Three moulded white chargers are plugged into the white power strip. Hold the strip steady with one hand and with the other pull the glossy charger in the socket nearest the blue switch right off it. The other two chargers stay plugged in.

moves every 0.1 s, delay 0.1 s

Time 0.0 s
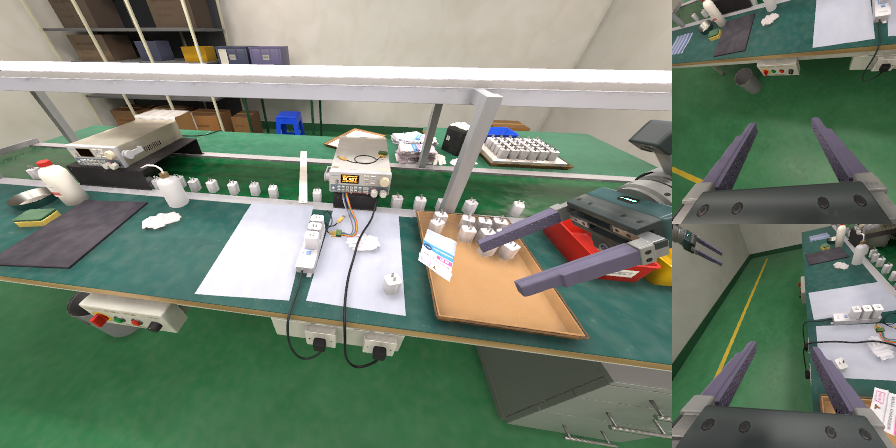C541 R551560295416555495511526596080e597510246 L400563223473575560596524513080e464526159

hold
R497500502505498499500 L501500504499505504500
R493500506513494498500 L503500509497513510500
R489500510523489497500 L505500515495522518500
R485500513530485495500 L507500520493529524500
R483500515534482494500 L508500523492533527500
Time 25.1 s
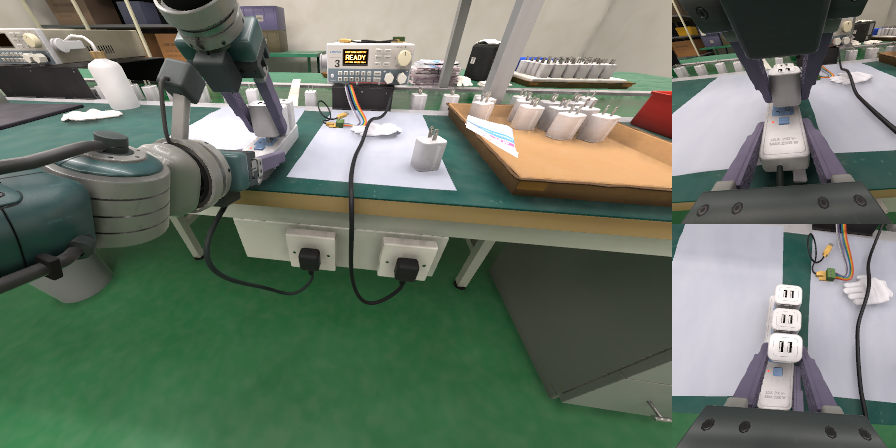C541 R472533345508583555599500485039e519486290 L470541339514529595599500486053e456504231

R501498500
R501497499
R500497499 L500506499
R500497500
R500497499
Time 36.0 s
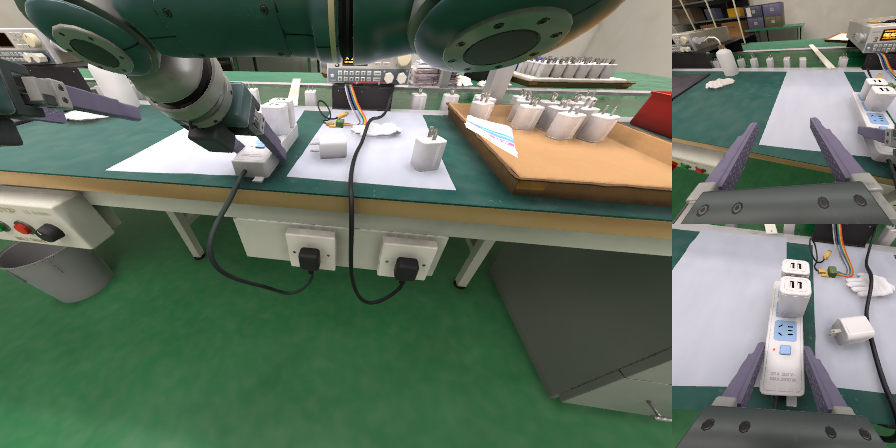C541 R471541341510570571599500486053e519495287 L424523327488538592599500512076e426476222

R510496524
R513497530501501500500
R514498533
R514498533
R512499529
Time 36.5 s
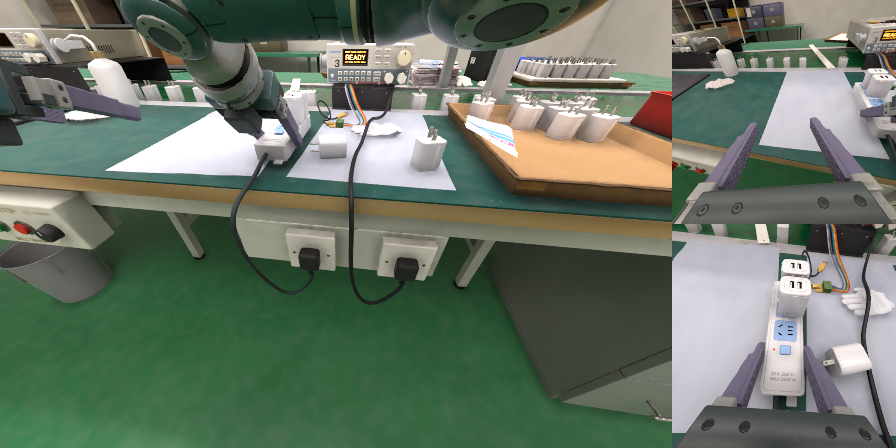C541 R477540355510570571599500486053e521492290 L424523327488538592599500512076e426476222

R510500523
R506501516
R505502511
R502502507
R501502504
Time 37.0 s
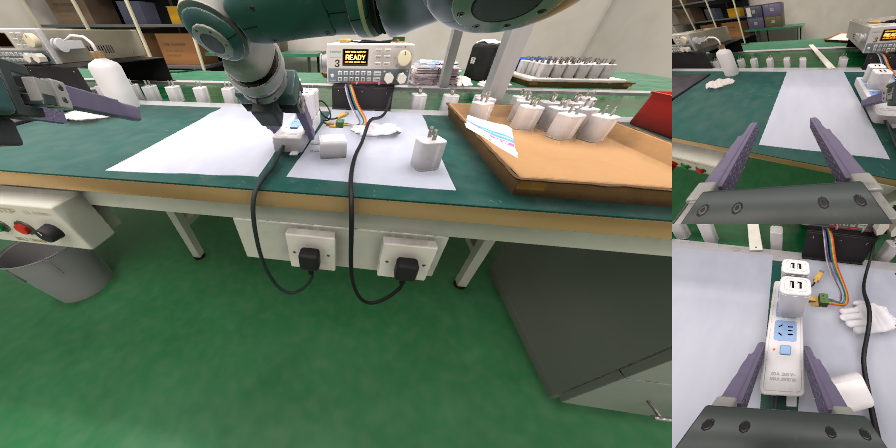C541 R481541363510570571599500486053e520491290 L424523327488538592599500512076e426476222

R500501502
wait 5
R500499501
hold
hold
R500500502501500500519
hold
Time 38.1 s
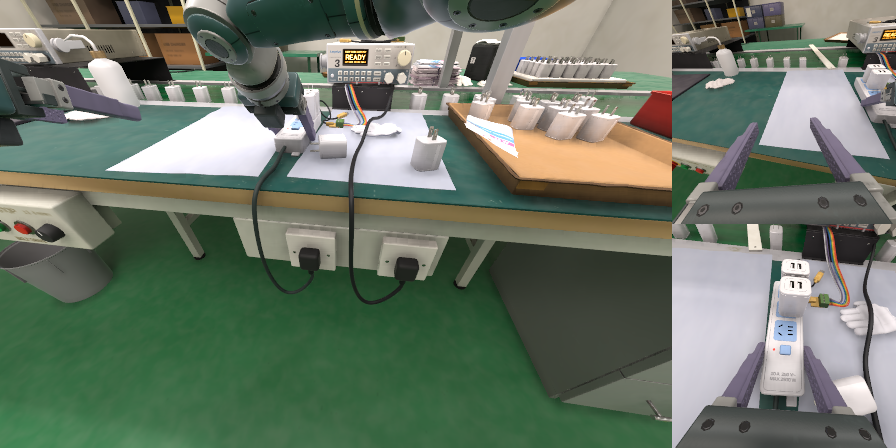C541 R481542363510570571599500486053e520491290 L424523327488538592599500512076e426476222

hold
R499500500
hold
hold
hold
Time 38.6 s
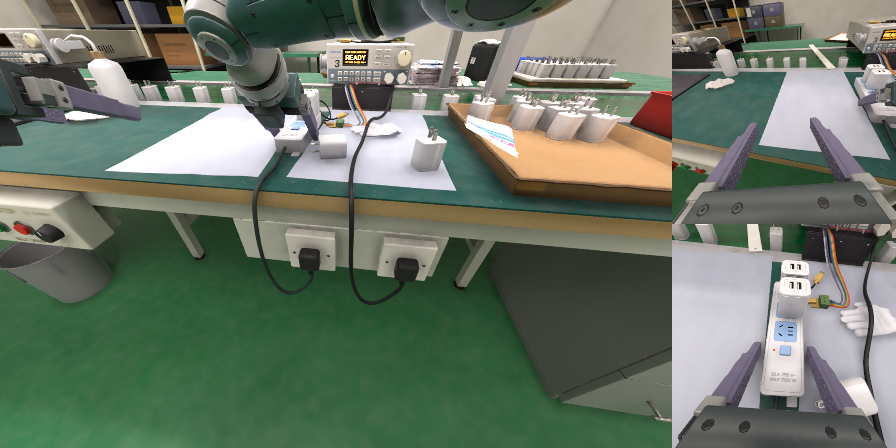C541 R481542363511569571599500485072e520491289 L424523327488538592599500512076e426476222

hold
R500496498
R499487493
R499477489
R498467486
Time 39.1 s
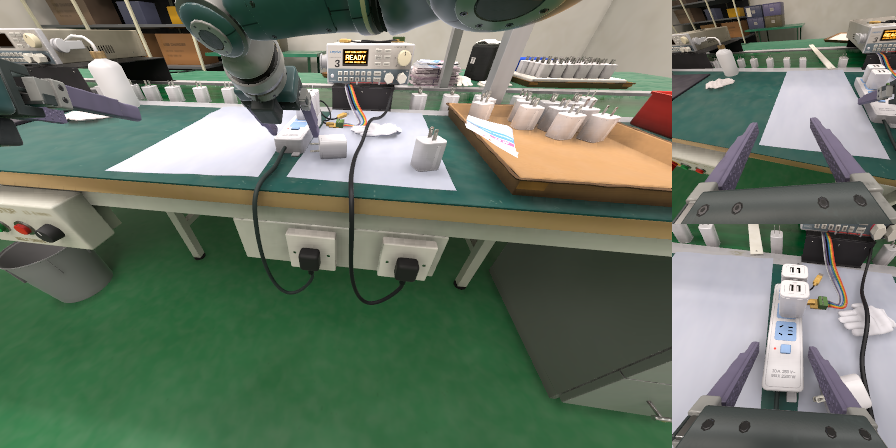C541 R480537361510569572599500486072e523491292 L424523327488538592599500512076e426476222

R499462487
R499458488
R499463492
R499470495
R499481497
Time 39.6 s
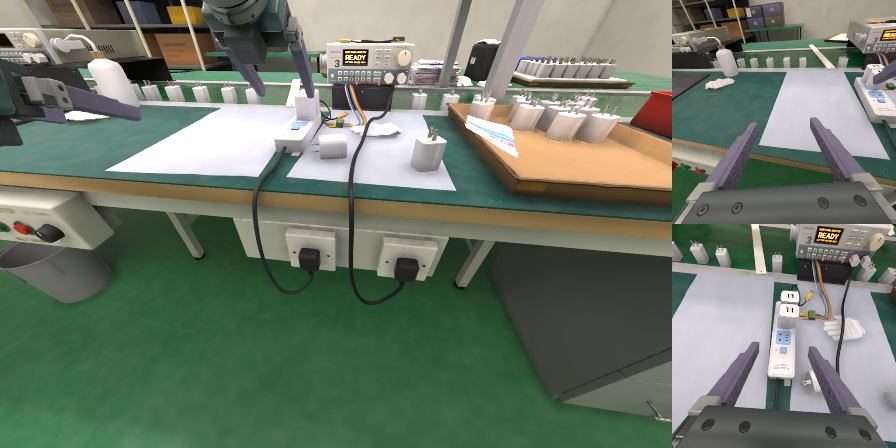C541 R480519356510569572599500486072e526485295 L424523327488538592599500512076e426476222

R500491499
hold
hold
hold
hold
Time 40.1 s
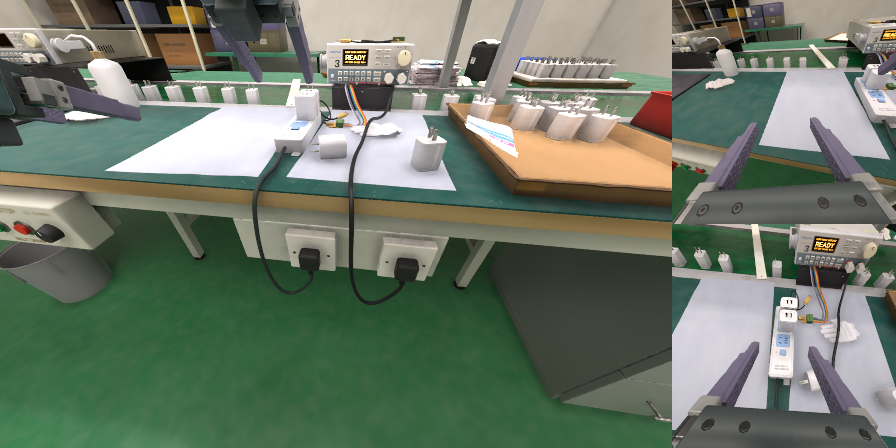C541 R480516355510569571599500486072e525483295 L424523327488538592599500512076e426476222

hold
hold
hold
hold
hold
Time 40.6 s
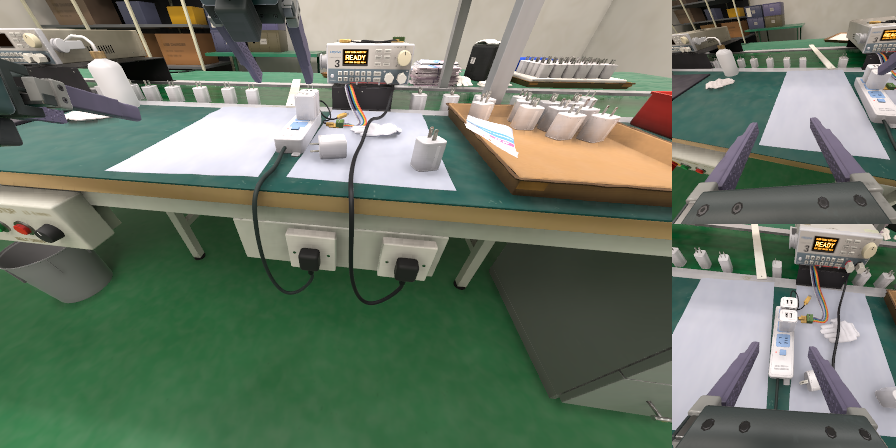C541 R479516355510569571599500486072e525483295 L424523327488538592599500512076e426476222

done
